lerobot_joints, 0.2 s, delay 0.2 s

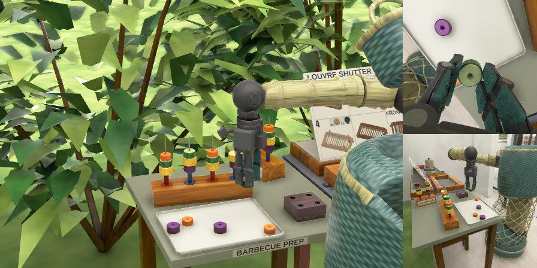R joints 100 19 94 108 101 93 -133, 604 120 149, -1 0 -100, 67 -74 -1, 32. Torso joints 568. Camera -918 760 891, 89 -30 -35, -32 -95 -1
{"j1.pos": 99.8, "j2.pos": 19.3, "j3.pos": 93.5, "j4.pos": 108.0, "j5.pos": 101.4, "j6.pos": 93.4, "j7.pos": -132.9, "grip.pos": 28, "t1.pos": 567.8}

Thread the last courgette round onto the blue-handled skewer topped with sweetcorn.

{"j1.pos": 103.4, "j2.pos": 19.2, "j3.pos": 94.2, "j4.pos": 98.7, "j5.pos": 103.9, "j6.pos": 96.5, "j7.pos": -125.5, "grip.pos": 27, "t1.pos": 567.4}
